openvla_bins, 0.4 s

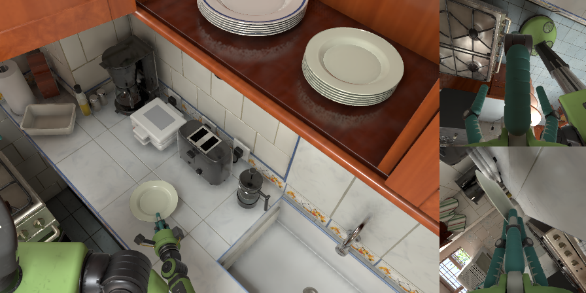R -214 251 1331, -33 -55 76, 8 79 61, 9. L -622 20 997, -3 57 82, 100 1 3, 102. Camera 1330, 3 -57 -82

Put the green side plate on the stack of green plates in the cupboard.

144 79 95 127 121 116 1 128 128 128 128 128 128 255
